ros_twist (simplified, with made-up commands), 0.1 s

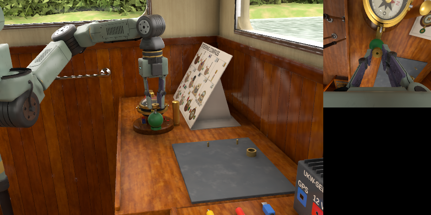R 651 30 955, 0 0 -100, 100 7 0, 25. Base. Camera 437 -937 1266, 22 92 -32, 97 -25 -4

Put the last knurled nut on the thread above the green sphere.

twist: {linear: {x: -0.008, y: 0.001, z: -0.019}, angular: {x: 0.00, y: 0.00, z: 0.00}}
gripper: {position: 0.016}
cmd_vel: {linear: {x: 0.000, y: 0.000}, angular: {z: 0.00}}
